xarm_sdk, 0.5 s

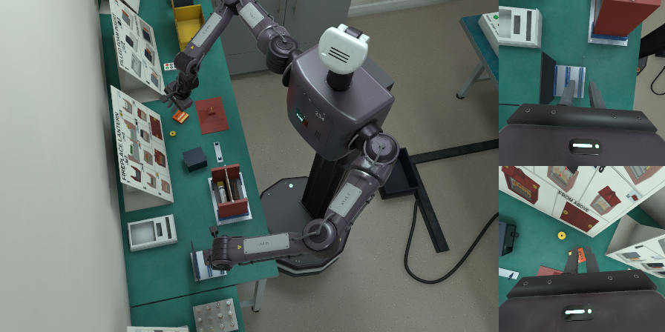R 367 -523 155, 28 -29 -92, 10 -94 33, 13. L 554 75 147, -17 -36 -92, -91 42 0, 26. Base. Camera 780 498 1748, -28 -35 -89, -80 60 2
right.set_servo_cartesian([366.8, -522.8, 154.8, 160.3, -13.6, 10.9])
right.set_gripper_position(102)
left.set_servo_cartesian([553.5, 75.5, 146.8, 180.0, -23.6, -114.7])
left.set_gripper_position(204)
base.move(0.0, 0.0, 0.0)

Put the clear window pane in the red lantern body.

right.set_servo_cartesian([367.0, -522.9, 154.5, 160.3, -13.6, 10.9])
left.set_servo_cartesian([552.7, 77.2, 105.6, 180.1, -24.2, -114.2])
base.move(-0.1, -0.1, 0.0)
